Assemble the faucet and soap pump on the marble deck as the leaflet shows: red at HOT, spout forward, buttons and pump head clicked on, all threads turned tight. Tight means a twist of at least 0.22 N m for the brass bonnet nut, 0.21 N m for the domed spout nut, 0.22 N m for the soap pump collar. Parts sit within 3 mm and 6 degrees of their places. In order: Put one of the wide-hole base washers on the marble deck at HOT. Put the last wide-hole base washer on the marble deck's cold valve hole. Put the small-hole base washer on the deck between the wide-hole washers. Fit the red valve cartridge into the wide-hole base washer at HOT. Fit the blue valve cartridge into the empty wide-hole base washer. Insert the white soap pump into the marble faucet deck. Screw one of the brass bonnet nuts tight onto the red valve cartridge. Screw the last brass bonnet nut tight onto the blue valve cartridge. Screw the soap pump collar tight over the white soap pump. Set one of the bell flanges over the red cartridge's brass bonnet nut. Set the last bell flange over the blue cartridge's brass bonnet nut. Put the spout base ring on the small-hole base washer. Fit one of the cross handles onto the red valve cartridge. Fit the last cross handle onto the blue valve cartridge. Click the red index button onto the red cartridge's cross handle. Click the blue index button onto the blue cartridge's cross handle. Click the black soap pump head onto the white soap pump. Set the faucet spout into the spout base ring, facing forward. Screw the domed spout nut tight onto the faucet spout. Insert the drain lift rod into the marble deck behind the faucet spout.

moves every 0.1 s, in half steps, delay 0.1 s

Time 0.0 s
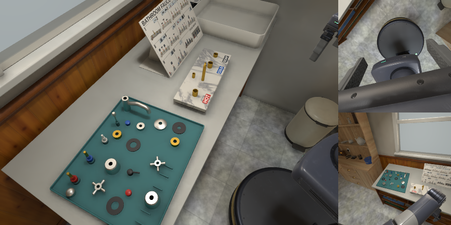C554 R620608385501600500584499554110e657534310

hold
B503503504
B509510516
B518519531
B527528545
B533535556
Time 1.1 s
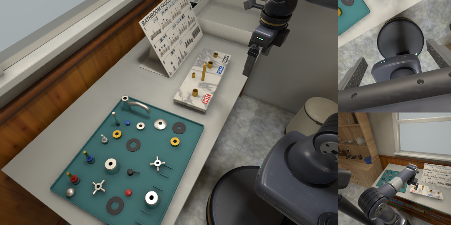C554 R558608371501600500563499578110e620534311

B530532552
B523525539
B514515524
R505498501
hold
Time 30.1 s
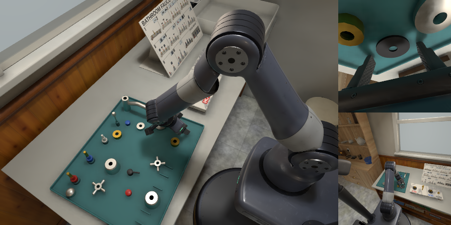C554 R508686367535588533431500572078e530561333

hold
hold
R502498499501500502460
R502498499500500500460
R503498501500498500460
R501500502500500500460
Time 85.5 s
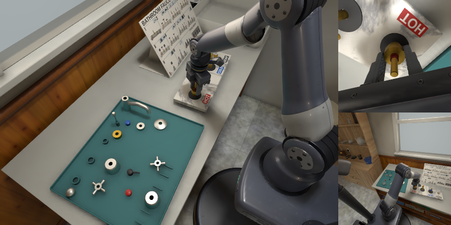C554 R525673404499600500538501407034e560552356

R504504500498610501500
R504504500498610501500
R504504500497602499510
R504504500497564499500
R504504500498524501500
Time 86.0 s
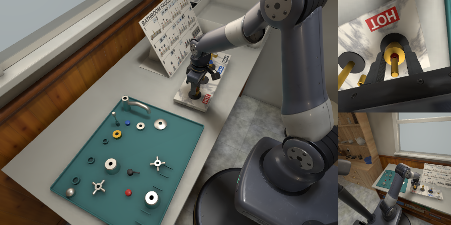C554 R525673404499600501442500419035e560552356

hold
R502498499500492500500
R500498500502452499500
R500498500502408499500
R500498500502388499500
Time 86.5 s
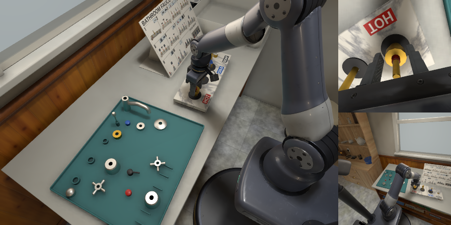C554 R526673404499600501446500416044e560552356

R502500499502382499500
R502500499500382500500
R500500500500382500500
R500500500502384499500
R502500499502384499500
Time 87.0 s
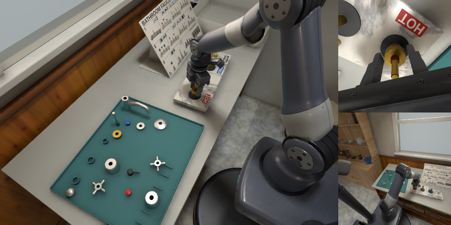C554 R526673405499600500550501413044e560552357

R502498499502382499500
R502498499500384500500
R501500497500382500500
R500500500503384501500
R500500500503384501500
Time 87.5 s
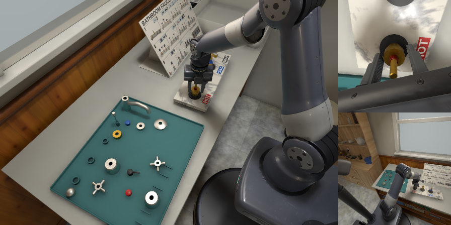C554 R526673404499600500600501506044e560552357

R502498499502384499500
R502498499502384499500
R502498499502382499500
R502500499502382499500
R502500499502382499500
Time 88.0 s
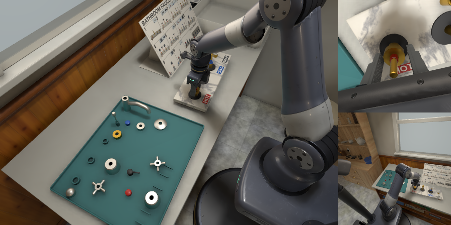C554 R526673404499600501540500592044e560552356

R500500500502384499500
R500500500502384499500
R502500499502384499500
R502498499502384499500
R502498499502384499500
